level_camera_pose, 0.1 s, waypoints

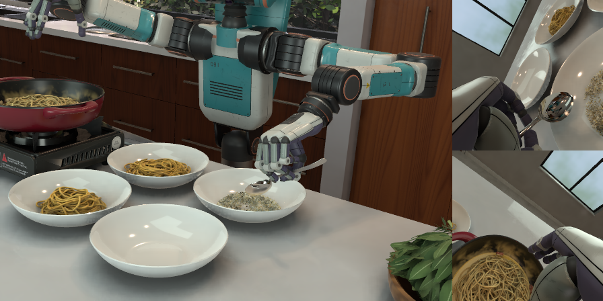R -364 183 1305, 0 100 0, -71 0 -71, 93, tips 15 -10 122, 21 103 119, 4 105 123, -13 105 119, -28 101 98. L 112 387 971, -3 94 -33, 90 17 40, 0, tips 18 -32 104, 20 -49 108, 5 -30 90, -9 -33 101, -18 -32 71. Camera 490, 2 32 95, 100 -5 0
R409546576500600500429500429093t500500500i500500500m500500500r500500500l500500500 L528597493497594467590517540000t500500500i500500500m500500500r500500500l500500500

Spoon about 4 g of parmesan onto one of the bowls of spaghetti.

R409546576500600500430500429093 L528598493497594467590517540000t499499499i501504498m499495507r501504495
